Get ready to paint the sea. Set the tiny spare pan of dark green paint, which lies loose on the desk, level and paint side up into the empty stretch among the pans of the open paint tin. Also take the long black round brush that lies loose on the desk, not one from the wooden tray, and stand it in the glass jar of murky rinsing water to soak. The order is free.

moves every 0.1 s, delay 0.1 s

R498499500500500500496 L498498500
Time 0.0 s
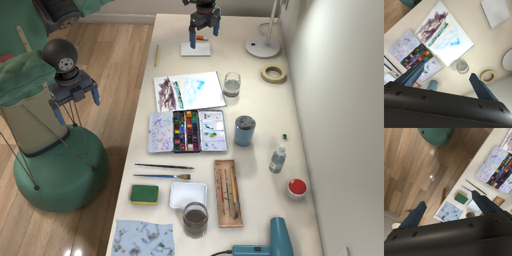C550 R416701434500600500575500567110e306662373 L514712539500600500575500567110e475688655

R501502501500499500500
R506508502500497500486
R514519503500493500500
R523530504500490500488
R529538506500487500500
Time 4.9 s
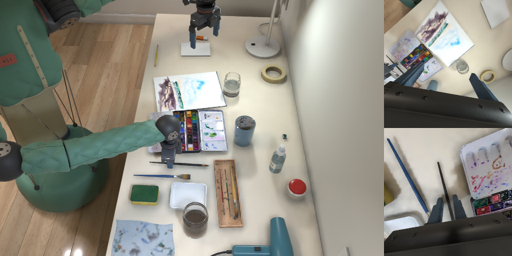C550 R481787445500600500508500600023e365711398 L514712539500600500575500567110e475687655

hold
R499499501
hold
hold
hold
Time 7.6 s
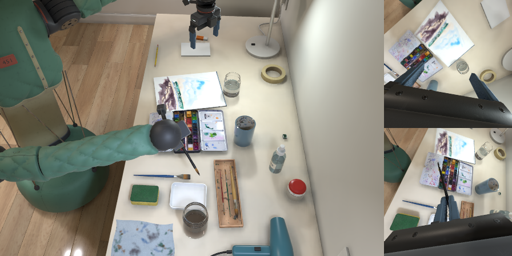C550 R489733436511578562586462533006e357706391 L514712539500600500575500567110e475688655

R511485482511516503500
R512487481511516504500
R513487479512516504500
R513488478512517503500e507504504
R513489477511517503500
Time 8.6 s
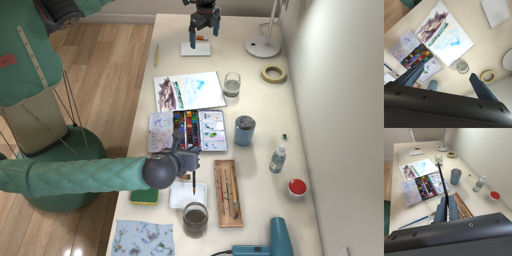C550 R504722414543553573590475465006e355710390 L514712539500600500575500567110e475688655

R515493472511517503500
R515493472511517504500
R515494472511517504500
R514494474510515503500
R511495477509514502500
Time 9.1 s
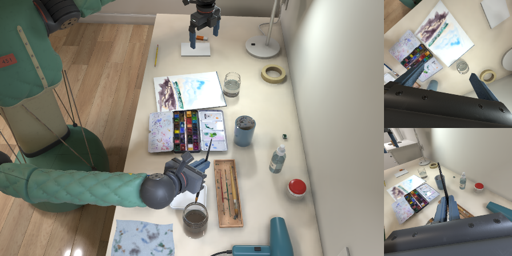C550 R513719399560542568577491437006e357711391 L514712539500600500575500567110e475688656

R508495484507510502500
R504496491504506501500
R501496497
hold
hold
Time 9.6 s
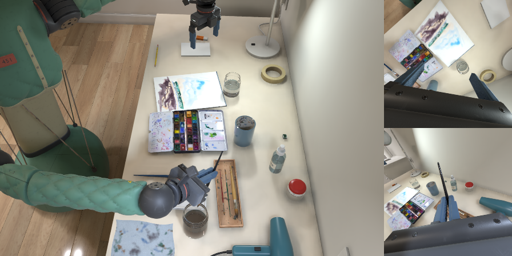C550 R517718392569538562567500426006e357712392 L514712539500600500575500567110e475688656

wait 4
R498498501
hold
hold
hold
R496507499
R495517498499501501500
R493532496498501502500
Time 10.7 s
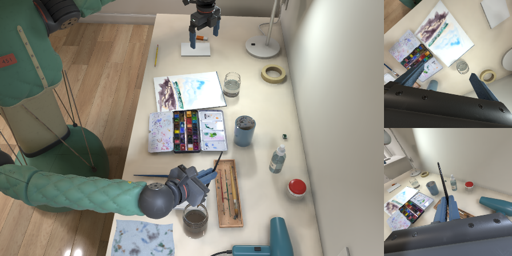C550 R517720392569538562567500426006e357712391 L514712539500600500575500567110e475688655

R492542495497500503500
R490551493497500504500
R491549494497500504500
R492541495498500503500
R494531497498500502500
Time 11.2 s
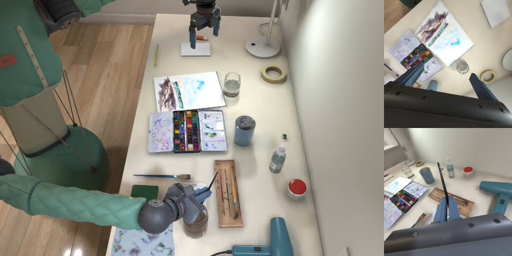C550 R514744389567545560566500425006e354721391 L514712539500600500575500567110e475688656

R495520498498500501500e509505508
R496513499e510503508
R497505499
hold
hold
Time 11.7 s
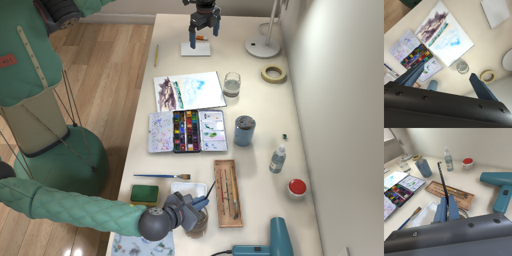C550 R512752387566547559566500425006e353725391 L514712539500600500575500567110e475688656

hold
R498497501500500500520
hold
hold
hold
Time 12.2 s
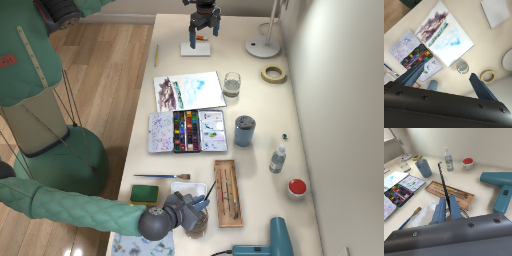C550 R512752388566547559566500425023e353725391 L514712539500600500575500567110e475688655

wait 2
R495496498
R490493493
R483483486500500500508
R475472479
R474463478500500500510
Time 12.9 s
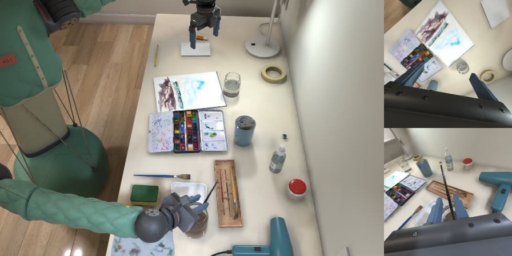C550 R509750385566547559566500425026e350724388 L514712539500600500575500567110e475688655

R479458483
R488462492
R493474496
R497485499
R498493499 L499498500
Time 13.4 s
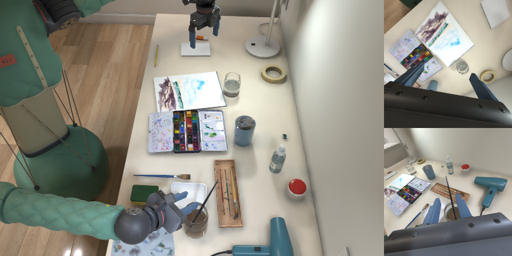C550 R501733378566547559566500425036e343716382 L514712539500600500575500567110e475688656

hold
hold
hold
R498498501 L500501493499501499500
L503504483499502499493
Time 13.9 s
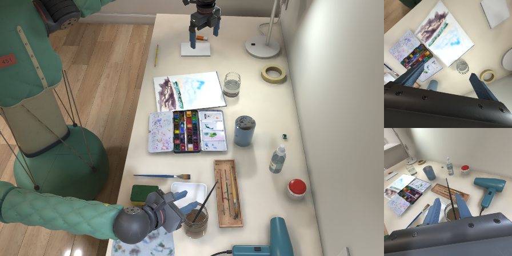C550 R501731377566547559566500425036e343715382 L514712539500600500575500566110e475688656

L507509468499504499500e514479474
L510514456498506499487e518475465
L514518448496507499500e519472459
L517518449496507499493
L520520450496508498500
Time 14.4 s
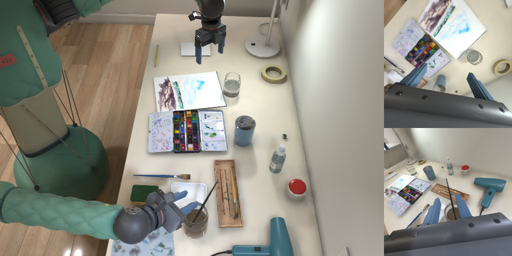C550 R501732377566547559567500425036e343715382 L520720519501600496580502560090e481679644

L522520452495509498492e517481454
L526521455495509498500e516485454
L531522457495510497492e516491453
L534524462495510497500e515497455
L539525466494511497492e514501456
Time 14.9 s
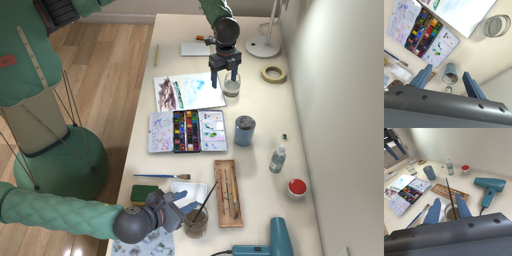C550 R501732377566547559566500425036e343715382 L534732495503599489589503546074e488670624

L543523473494511498500e513506459
L547524480494511497491e512509462
L549523487495510497500
L550523493495510497493
L551524497495510498500
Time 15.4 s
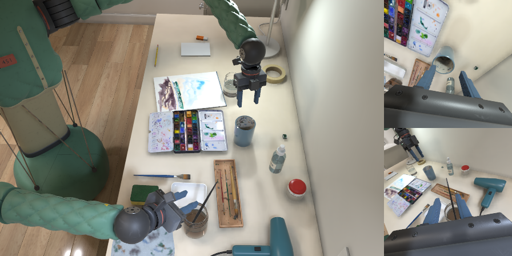C550 R501732377566547559566500425036e342715382 L557745483502598480596503528050e494673607

L551525498495510497493
L549526498495510497500e509523462
L547528497495510497495e509525457
R498498500 L545532495495509497500e508530453
L541535494495508498500e507536449
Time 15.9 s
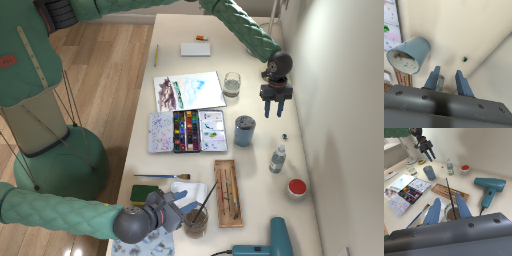C550 R501732377566547559566500425036e342715382 L583760481501596471600502510038e498683593

L533536494496507498500e506539449
L525533494497506498500e503535451
L515524495e501529459
L507514497499502498497
L501506500500501499497
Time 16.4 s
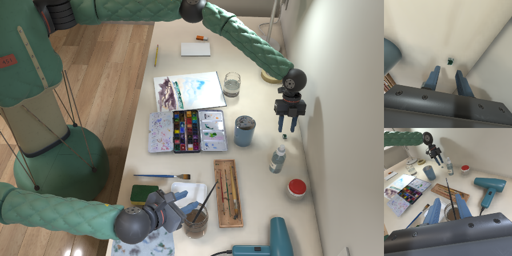C550 R501732377566547559567500425036e342715382 L597777478499594466600501500038e500696576

hold
L499496500
hold
hold
hold
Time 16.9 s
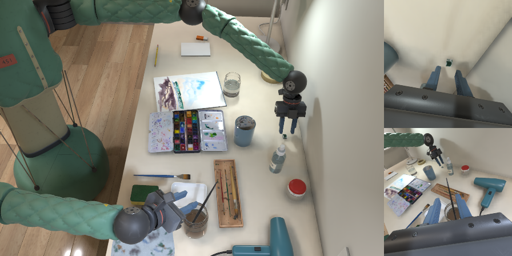C550 R501732377566547559566500425036e342715382 L597778477499594466600500499035e500698575

hold
L498501501500499499496
L498505501500498499491
L498510501500498500500
L498512501500498500500
L498510501
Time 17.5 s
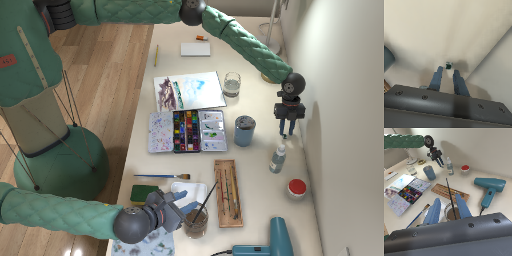C550 R501732377566547559567500425036e342715382 L597782477500594466600500501026e500699575

L499505501
L499500500
hold
hold
L498498501500500500485
hold
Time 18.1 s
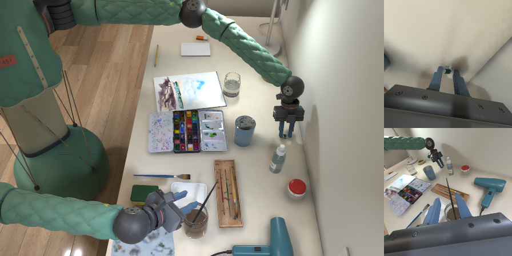C550 R501732377566547559567500425036e342715382 L597785477501594466600500502026e500701575

hold
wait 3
L496489501500501500500
L491480503500503499500
L480470509501508499500e499488510
L467467515502513498500e499482523
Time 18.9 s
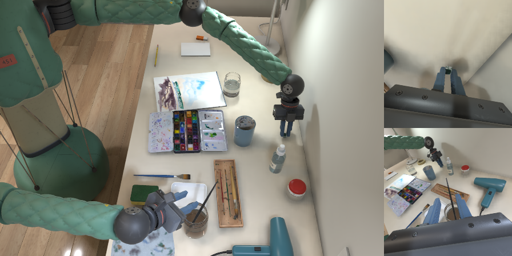C550 R501732377566547559567500425036e342715382 L596782478500594466600500500015e500699577

L459472520503517498500e498486529
L454481524503519498500e497492533
L453491526503520498500e497497531
L454496525503520498500e496501529
L454498524503520498500e495501527
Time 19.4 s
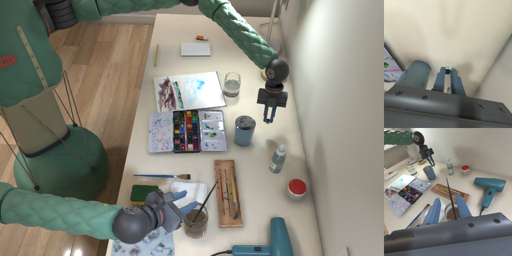C550 R501731377566547559566500425036e342715382 L577771488496595470596495472015e498690600

L453499523503520499500e495503524
L452498521503520498500e495503522
L452499518503520498500e495503519
L451498515503520498500e496503515
L451499512503520498500e496503513
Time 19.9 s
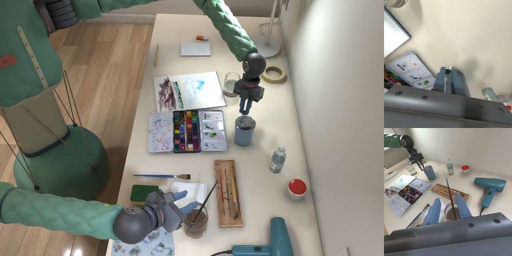C550 R501731377566547559567500425036e342715382 L553772499491597478580494440015e493690618

L450499510503520498500e497501509
L450499508503520498500
L450498504503520498500
L449499502503520498500
L449499499503520498500
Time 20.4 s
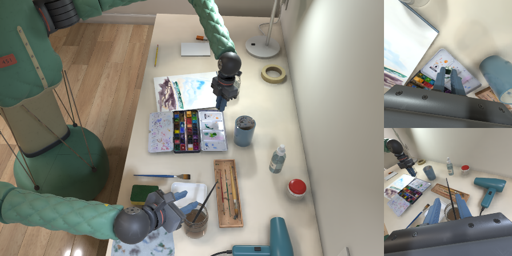C550 R501732377566547559567500425036e343715382 L528772504489598486554494416015e490690628

L448499499503520498500e503497491
L450500498503520498500
L450502498503519498500
L454508499503518498500
L462511500502515498500
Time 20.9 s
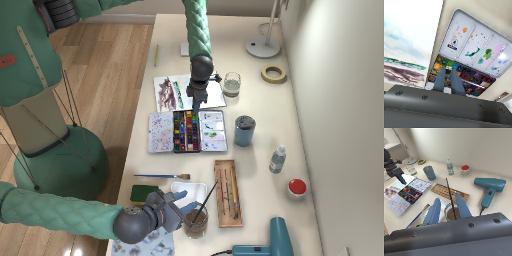C550 R501732377566547559567500425036e343715382 L503773503490599496521498402015e490690628

L473512501501511499500
L484510501501506500500
L492505501e504498489
hold
L499498500500500499500
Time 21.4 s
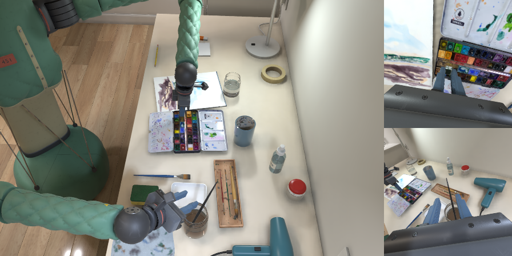C550 R501732377566547559567500425036e343715382 L491779503491600500504500400015e491691626

hold
hold
hold
hold
L498497501
L498496501
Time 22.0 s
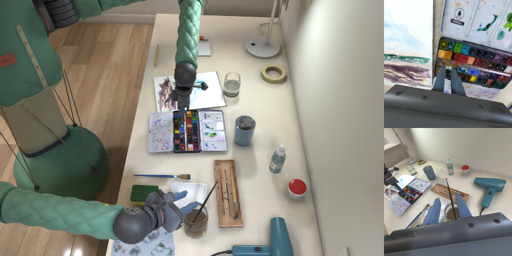C550 R501732377566547559566500425036e343715382 L491779503492600500504500400015e491690626

hold
hold
hold
L499502499500500497500
L500506498500500495500
L499508499500500494500
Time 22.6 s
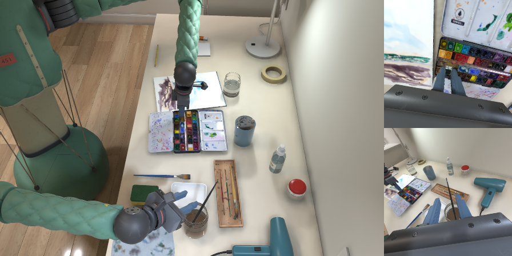C550 R501732377566547559567500425036e343715382 L491778503493600500504500400015e491690626

L499506500500500495500
L498503500500500496500
hold
hold
L499498501
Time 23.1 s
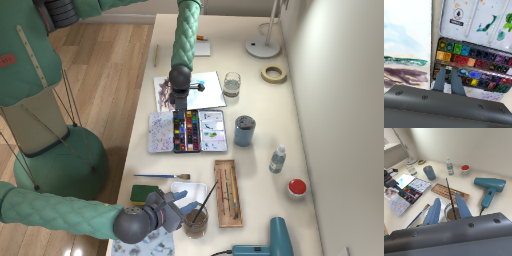C550 R501732377566547559567500425036e343715382 L491782503500600500504500400015e492690625

hold
L499500501
L499502500
L498502500500500501500
L496501500500500503500
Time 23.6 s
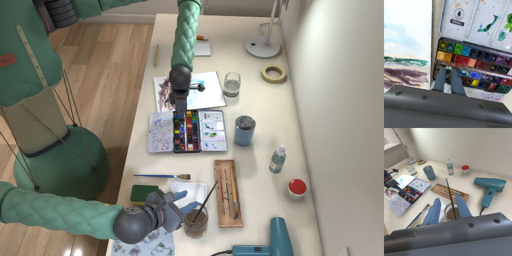C550 R501732377566547559566500425036e343715382 L491782503500600500504500400015e492691625

L496500501500500508500
L497499500499500514500
L499499500499500517500
L500499500499500517500
L500500500499500515500
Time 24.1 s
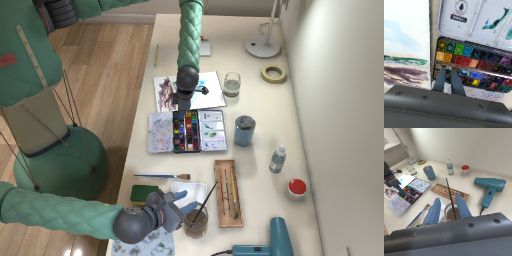C550 R501732377566547559566500425036e343715382 L490783503483599499504500400014e492692625

L499501500499500512500e504502488
L499500500500500507500
hold
L499498500500500500500
hold
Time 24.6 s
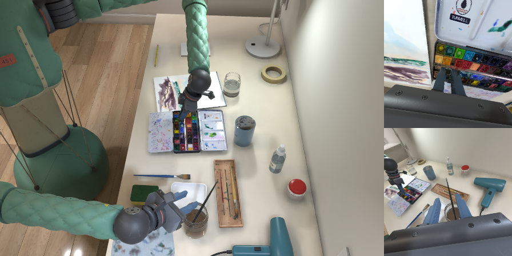C550 R501732377566547559566500425036e343715382 L490784503466594499504500400015e492693624

L499499501500500500510
L499498501500500500507
L499498500
hold
L499497500
L499490500
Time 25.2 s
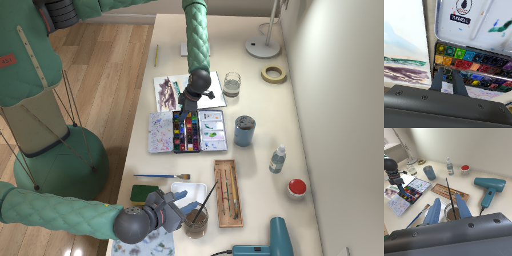C550 R501732377566547559567500425036e343715382 L490784503466594498504500400021e492693624

L498480501500500500504
L496464501
L493454502500500500514e498489503
L488451503
L485456503500500500504
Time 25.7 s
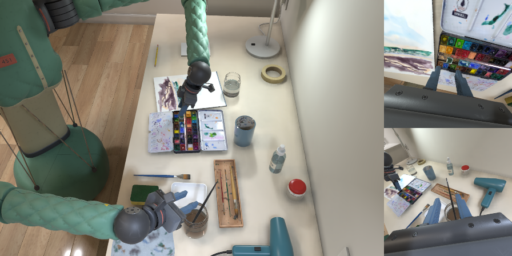C550 R501732377566547559567500425036e343715382 L489772503466594498504500400037e491691627

L486469503
L490480503
L495490502
hold
hold
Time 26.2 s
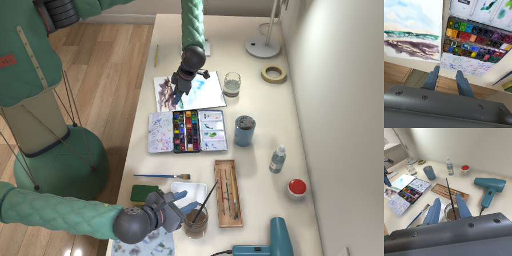C550 R501732377566547559567500425036e343715382 L484758505466594498504500400041e489689631

hold
hold
hold
L498499499
hold
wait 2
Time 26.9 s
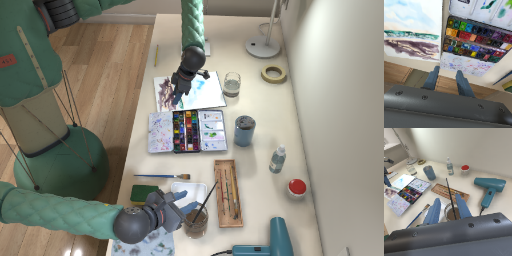C550 R501732377566547559567500425036e343715382 L484758505466594498504500400041e489689631

hold
hold
hold
L498498500
hold
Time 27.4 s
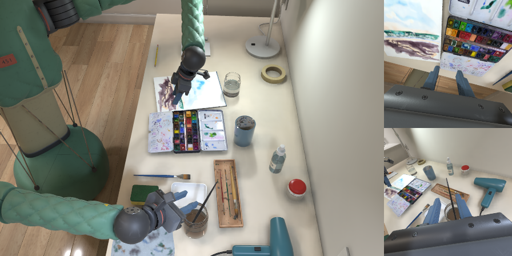C550 R501732377566547559566500425036e343715382 L484758505466594498504500400041e489689631

hold
hold
hold
hold
hold
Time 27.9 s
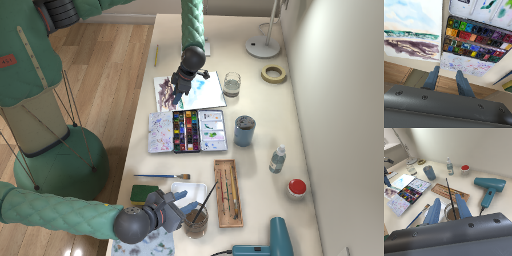C550 R501732377566547559566500425036e343715382 L484758505466594498504500400041e489689631

done
